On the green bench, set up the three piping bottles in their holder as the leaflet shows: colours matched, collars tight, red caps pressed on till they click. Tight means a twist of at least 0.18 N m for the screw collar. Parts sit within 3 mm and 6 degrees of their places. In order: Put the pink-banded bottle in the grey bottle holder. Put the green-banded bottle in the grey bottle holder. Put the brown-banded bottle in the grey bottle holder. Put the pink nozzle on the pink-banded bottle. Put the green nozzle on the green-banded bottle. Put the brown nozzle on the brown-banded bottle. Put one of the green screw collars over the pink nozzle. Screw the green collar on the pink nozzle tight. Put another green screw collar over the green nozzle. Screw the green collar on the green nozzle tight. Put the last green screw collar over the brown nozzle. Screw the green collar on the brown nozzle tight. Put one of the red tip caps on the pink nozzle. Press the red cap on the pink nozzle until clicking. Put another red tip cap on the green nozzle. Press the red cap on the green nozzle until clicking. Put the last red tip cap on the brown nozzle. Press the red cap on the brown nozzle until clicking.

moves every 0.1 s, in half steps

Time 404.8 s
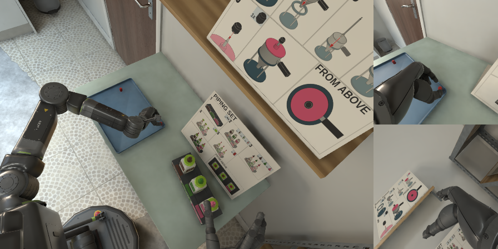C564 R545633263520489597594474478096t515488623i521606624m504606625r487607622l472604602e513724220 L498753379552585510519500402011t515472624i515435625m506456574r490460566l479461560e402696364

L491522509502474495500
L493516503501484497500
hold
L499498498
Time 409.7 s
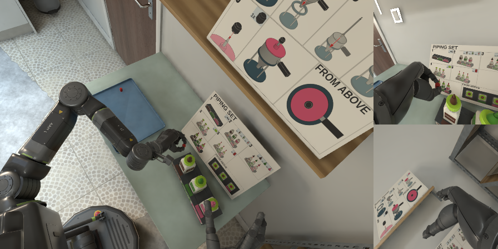C564 R545633263520489597594474478096t515488623i521606624m504606625r487607622l472604602e513724220 L527716330561579501471524407002t515464624i516439625m506455563r490458556l478458551e430681356

L555494388508524499500e580492453
L554494386510524498500e578494449
L553496388510522498500e577494443
L553496388510522498500e574498440
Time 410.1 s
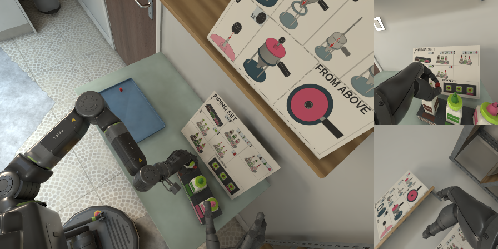C564 R545633263520489597594474478096t515488623i521606624m504606625r487607622l472604602e513724220 L538715308562578496457530415002t515464624i516439625m506455563r490458556l478458551e445680347

L554494390507522497500e570498436
L552496391507522497500e564498434
L548500397507520497500e558500434
L539510417508518499500e546508446
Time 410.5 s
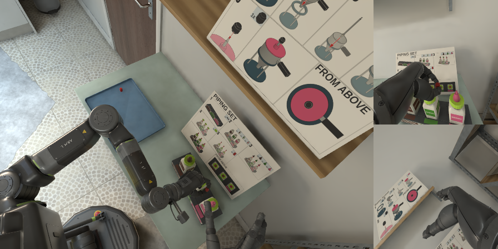C564 R545633263520489597594474478096t515488623i521606624m504606625r487607622l472604602e513724220 L548715287562578492446535423002t515464624i516439625m506455563r490458556l478458551e458679334

L528518439505512498500e533516461
L512516468502508499500e517512479
hold
hold
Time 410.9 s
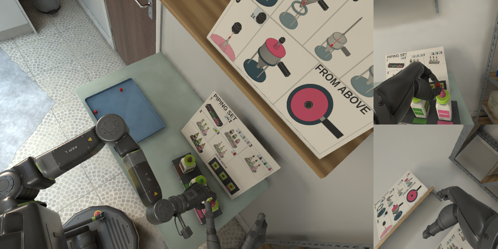C564 R545633263520489597594474478096t515488623i521606624m504606625r487607622l472604602e513724220 L552718279562578490442537428002t515464624i516439625m506455563r490458556l478458551e462681329

Lt502492498r499499500
hold
hold
hold
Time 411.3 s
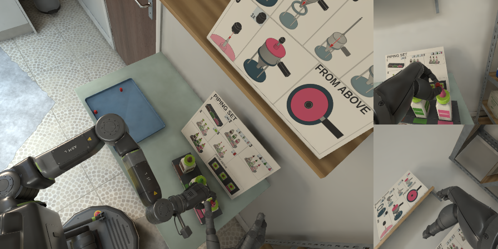C564 R545633263520489597594474478096t515488623i521606624m504606625r487607622l472604602e513724220 L552718279562578490442537428002t516464624i516439625m506455563r490457556l478458551e462681329

hold
L497498503
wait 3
L497496499
hold
hold
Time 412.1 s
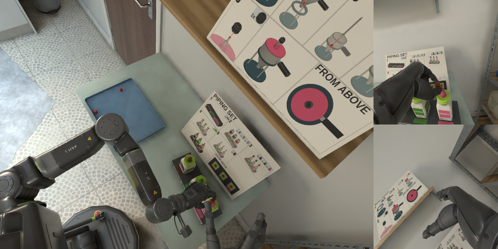C564 R545633263520489597594474478096t515488623i521606624m504606625r487607622l472604602e513724220 L552718279562578490442537428002t516464624i516439625m506455563r490457556l478458551e462681330

hold
hold
L509500491497500499500
L518504485495500498500
L518506485
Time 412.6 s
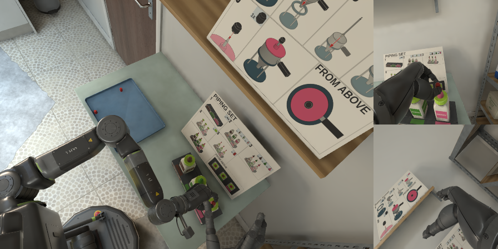C564 R545633263520489597594474478096t515488623i521606624m504606625r487607622l472604602e513724220 L555718277562577488442536427002t516464624i516439625m506455563r490457556l478458551e463682328

L506506493
L501504502
L500504504
L501502506
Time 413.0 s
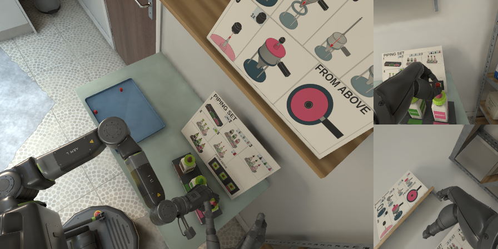C564 R545633263520489597594474478096t515488623i521606624m504606625r487607622l472604602e513724220 L556719278562577488442536427002t516464624i516439625m506455563r490457556l478458551e464683328

L502500505498500501500
L503500507489500509500
L504498509478500519500e493498510
L504498509471500524500e493496510
